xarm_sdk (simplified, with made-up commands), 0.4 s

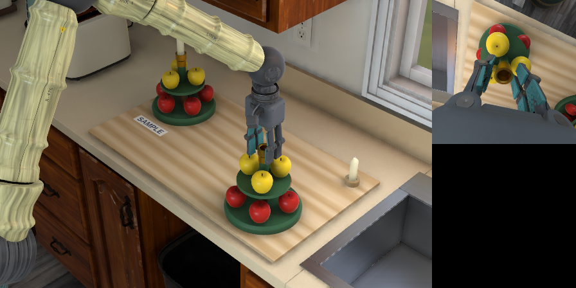R 705 -447 1108, 0 -1 -100, 18 98 -1, 44. Camera -479 -1105 2112, 67 45 -59, 55 -84 -2
arm.set_servo_cartesian([705.0, -447.5, 1108.3, -179.7, 0.1, 169.6])
arm.set_gripper_position(333)

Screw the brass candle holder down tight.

arm.set_servo_cartesian([703.8, -448.6, 1108.3, -179.7, 0.0, 200.7])
arm.set_gripper_position(30)
